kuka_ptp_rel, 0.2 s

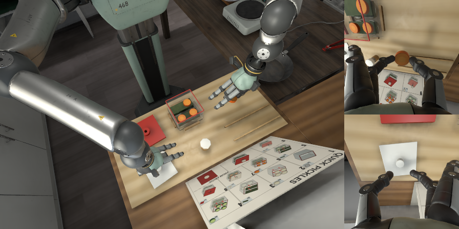R joints 96 27 -115 74 -69 13 41, 619 -204 101, -2 5 -100, -11 99 5, 37, tips 0 -28 145, 23 98 133, 0 27 146, -23 103 129. L joints 106 42 -117 102 -61 15 57, 532 185 153, -2 -22 -98, 6 97 -22, 31, tips 0 26 145, 23 -92 138, 0 -22 147, -23 -92 138. Torso joints 805. Base. Camera 777 -138 761, -43 11 -90, 44 89 -10

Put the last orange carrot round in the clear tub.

R: PTP_REL {A1 -0.81, A2 -0.13, A3 -0.21, A4 -0.30, A5 0.82, A6 -0.85, A7 -0.28}
R: GRIP(37.6)
L: PTP_REL {A1 -1.23, A2 -1.99, A3 1.37, A4 2.34, A5 1.61, A6 0.98, A7 -2.70}
L: GRIP(16.2)
SET_torso({t1 0.8})
